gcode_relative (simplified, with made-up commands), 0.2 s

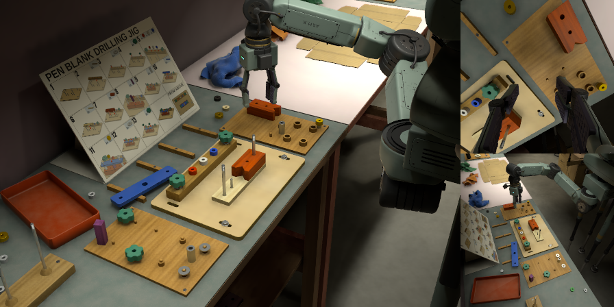R 680 -210 973, -1 1 -100, -60 -80 0, 59. Base. Camera 58 920 1668, 44 -70 -56, -86 -52 -3

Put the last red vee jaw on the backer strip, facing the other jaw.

G91 G1 X17.1 Y-44.0 Z-10.3 A0.0 B0.1 C14.0 S59.0
